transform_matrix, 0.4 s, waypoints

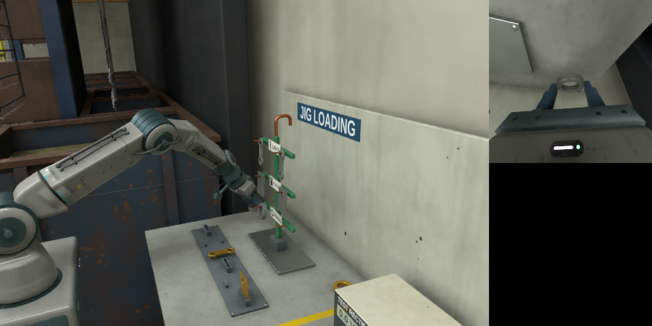R 768 293 71, 54 10 -83, -25 97 -5, 53. Base. Camera 274 -911 639, 34 89 -30, 93 -37 -5
matrix: -0.802 -0.250 0.542 0.768 -0.234 0.967 0.100 0.293 -0.550 -0.047 -0.834 0.071; gripper: 0.053
base: 0.000 0.000 0.000

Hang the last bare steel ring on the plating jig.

matrix: -0.509 -0.624 0.593 0.717 -0.737 0.671 0.074 0.261 -0.444 -0.400 -0.802 0.148; gripper: 0.042
